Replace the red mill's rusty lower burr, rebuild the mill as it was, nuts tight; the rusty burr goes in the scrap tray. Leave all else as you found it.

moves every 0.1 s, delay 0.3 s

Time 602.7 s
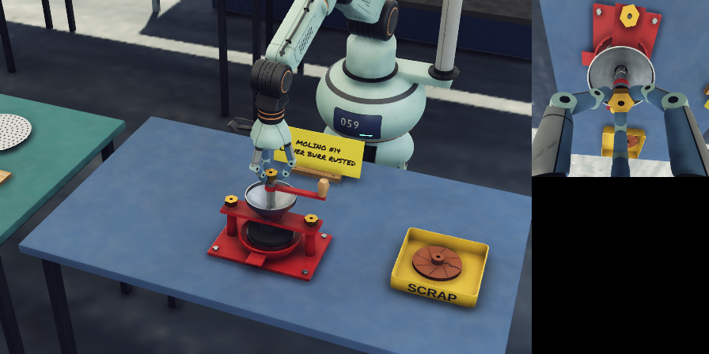C535 R508763627500600499573501568027t500479645i519510646m482511646e546673701

R500501500500555500500
R500501500500555500500
R500501500500555500500
R500501499500555500500
R500501499500554500500
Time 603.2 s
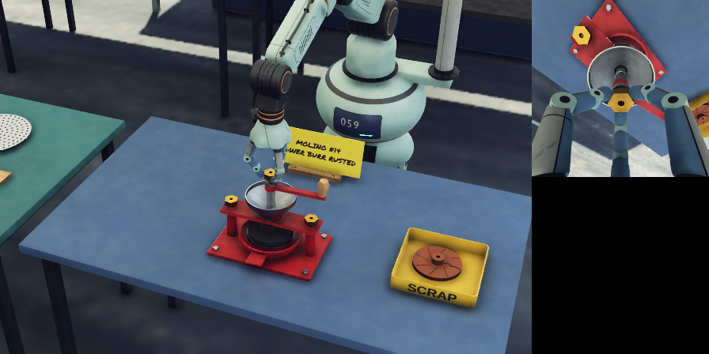C535 R508763627500600500598500479027t500479645i519510646m482511645e546674700

R500501499500554500500
R500501499500555500500
R500501499500556500500
R500501499500555501500
R500501499500555501500
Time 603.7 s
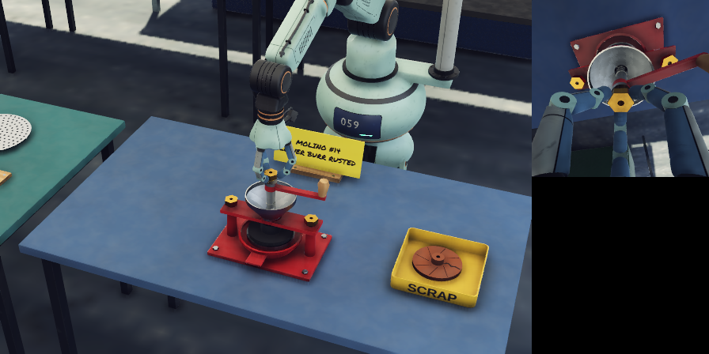C535 R508763627500600500533500406027t500478645i519510646m482510645e546674700

R500501499499554500500
R500501499499555500500
R499501499500555501500
R499501499500555501500
R500501499500554501500
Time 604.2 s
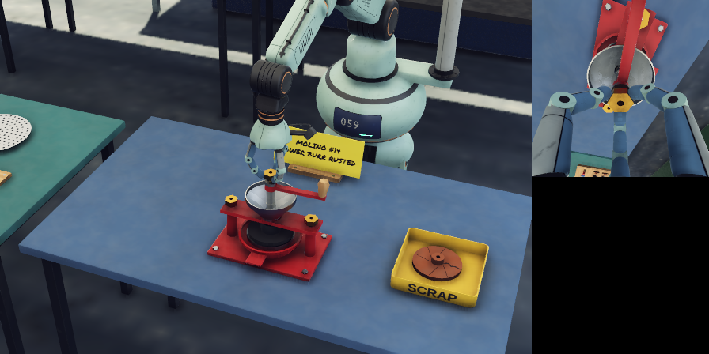C535 R508763627500600500436500423027t500478645i519510645m481510645e546674700

R499501499500556500500
R499501499500555500500
R499501500500554501500t500511495i488494495
R499501500500554501500
R499501500500555501500
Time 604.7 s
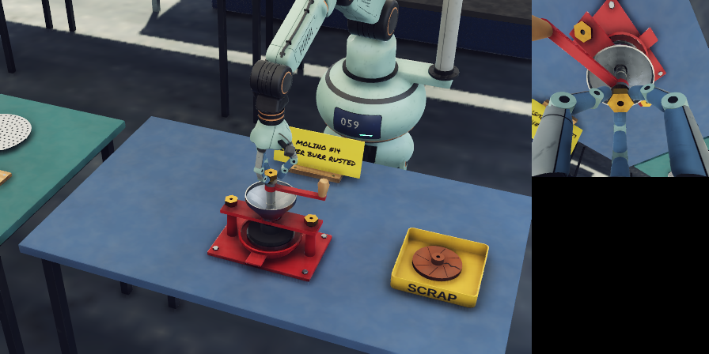C535 R509763627500600500401500515027t500478645i519510645m481510645e546674700

R499501500500555501500
R499501500500554501500
R499501500500554500500
R500501500500551500500
R500501500500532500500
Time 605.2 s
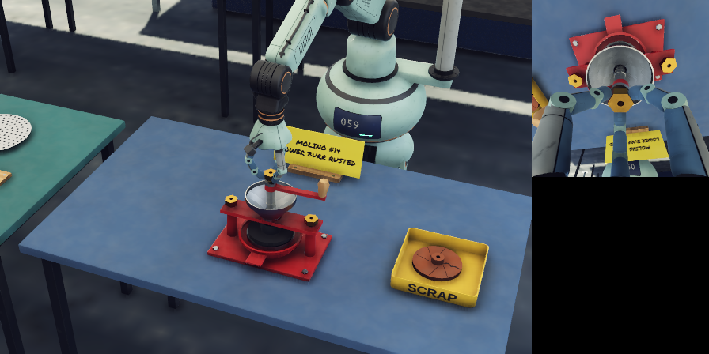C535 R508763627500600500462500592027t500478645i519510645m481510645e546674700

hold
R500501500500502500500
hold
hold
R499501500500497500500t500508497i491495496m509493496
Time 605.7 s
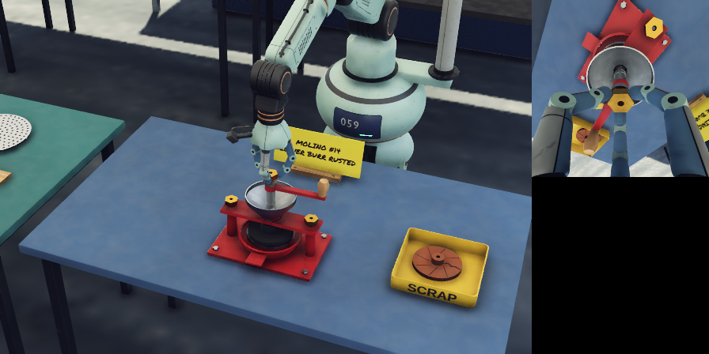C535 R508763627500600500529500596027t500478645i519510646m481510645e546674700

R499500501500494500500t500503499i497498499m503498499
R500500501500485500500t500499500i501500500m499501500
R500501500500475500500t500497500i503501500m498502500
R500501500500462500500t500496500i504502500m497503500
R500500500500452500500
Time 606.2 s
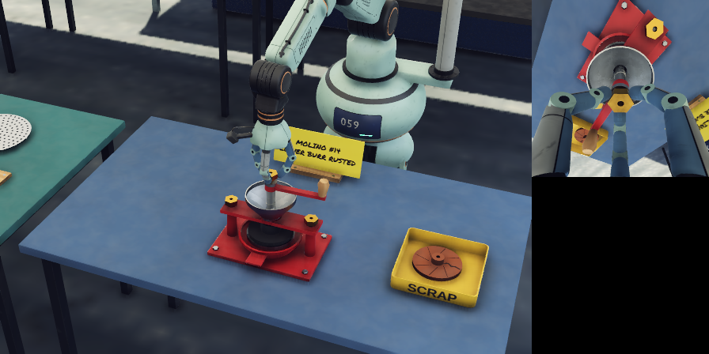C535 R508763627500600500526500597028t500478645i519511646m480510646e546674700

R500499500500447500500t500499500
R500500500500446500500t500498500i503502500m498502500
R500500500500446500500t500498501i503502501
R500500500500446499500t500497501m498502501
R500500500500446499500
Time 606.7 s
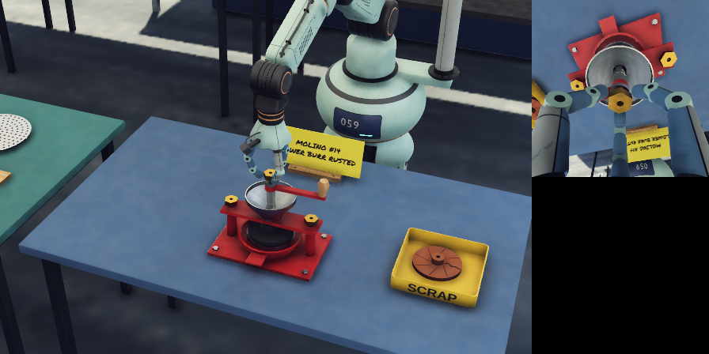C535 R508763627500600500454500589037t500473646i523513646m477513646e546674700

R499500500500447500500
R500500500500446500500t500499500
R500500500500446500500m499500500
R500500500500447500500
R500500500501446500500
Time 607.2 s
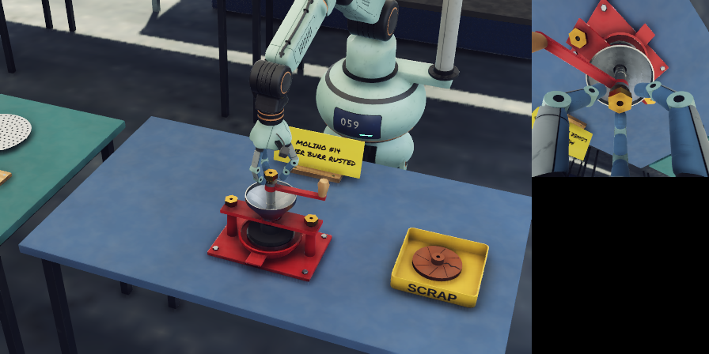C535 R508763627500600500400500509042t500471646i525514647m475515647e546674700

R500500500501447499500
R500500500500446499500
R500500500500446500500
R500500500500446500500
R500500500500446499500
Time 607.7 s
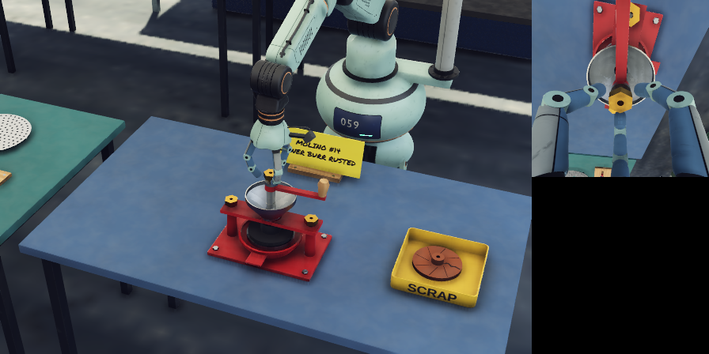C535 R508763627500600500440500420043t500470646i525514647m474515647e546674700

R500500500500446499500
R500500500500446500500
R500500500500446500500
R500500500500446500500
R500500500500447500500
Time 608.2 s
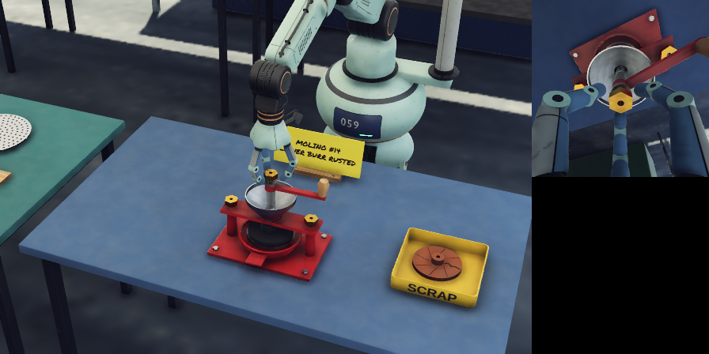C535 R508763627500600500536500407043t500470646i525514647m474515647e546674700

R500500500500447500500
R500500500500446500500
R500500500500446500500
R500500500500447500500
R500500500500446500500
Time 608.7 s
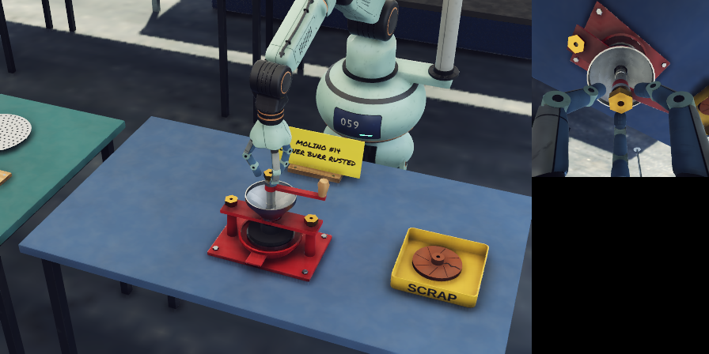C535 R508763627500600500598500481043t500470646i525514647m474515647e546674700

R500500500500449499500
R500500500500468499500
R500500500500489500500
R500500500
hold
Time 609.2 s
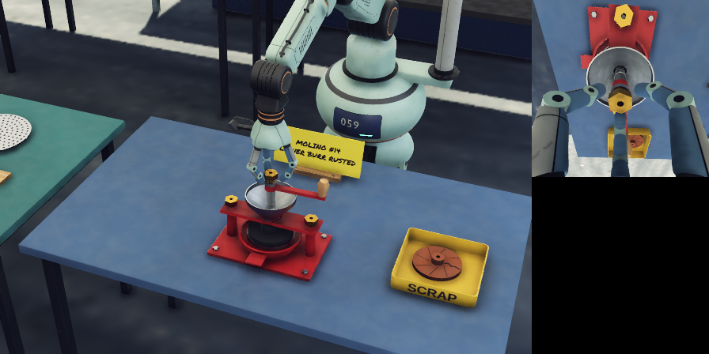C535 R508763627500600500569500573043t500470646i525514647m474515647e546674700

R500500500500501500500t500505500i495497500m506497500
R500500500500503500500t500511500i489494500m511494500
R500500500500506500500t500511500
R500500500500514500500t500502499i496498498m504498498
R500501500500524500500t500503498i493497496m507495496
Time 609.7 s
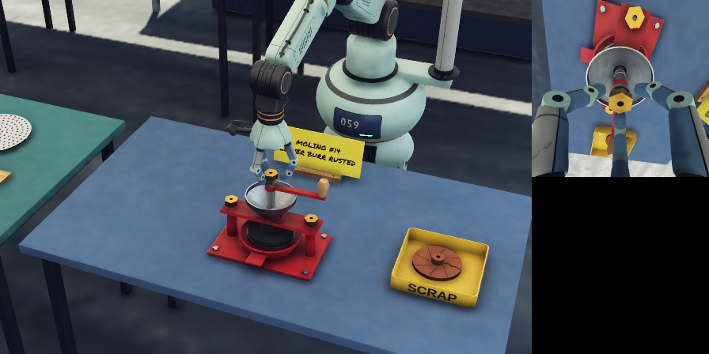C535 R508763627500600500562500579042t500471646i525514647m475514647e546674700

R500501500500538500500t500507495i488494492m512492492
R499500500500549501500t500509496i487494494m513491493
R499500500500552501500t500510496i487493494m513491493
R499499500500553500500t500510496i486493493m514490492
R499499500500554500500
